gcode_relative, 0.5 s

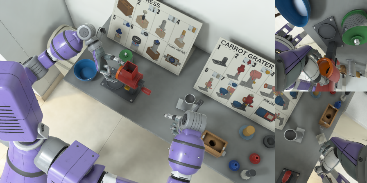R 413 -368 155, 8 76 -64, -13 -63 -76, 51, tips 14 14 124, 24 79 125, 6 80 125, -10 40 66. L 489 -71 163, 0 -100 0, 62 0 79, 66, tips 15 -4 124, 24 -86 125, 6 -85 125, -10 -43 56. Base. Camera 85 -427 1369, 29 19 -94, 52 -85 -1

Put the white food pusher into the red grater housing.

T1 G91 G1 X-6.8 Y-35.9 Z-4.0 A-18.4 B-5.6 C6.6 S51.1
T2 G91 G1 X0.0 Y0.0 Z0.0 A0.0 B0.0 C0.0 S50.9
